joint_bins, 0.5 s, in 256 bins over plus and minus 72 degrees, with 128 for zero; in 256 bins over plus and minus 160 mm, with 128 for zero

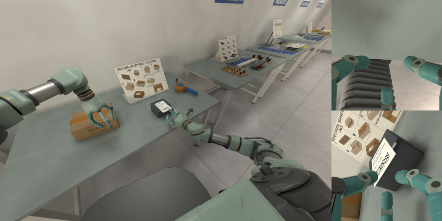R joints 19 53 -43 111 -13 -37 -93, 587 -280 77, 96 19 -20, -20 -4 -98, 30, tips 0 -23 147, 20 11 146, -20 12 146. L joints 94 19 -96 63 147 -108 -141, 569 89 167, -22 -20 -95, 77 -63 -4, 56, tips 0 36 146, 31 -18 147, -31 -18 147. Torso joints 315. Base. Head -23 42. Camera 103 -35 596, 68 -29 -67, -40 -92 0

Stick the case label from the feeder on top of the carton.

136 123 124 119 130 131 125 51 128 129 128 127 128 128 129 128 128 128 128 128 128 128 128 128 100 128 128 128 128 128 128 128 128 128 128 128 128 128 128 128
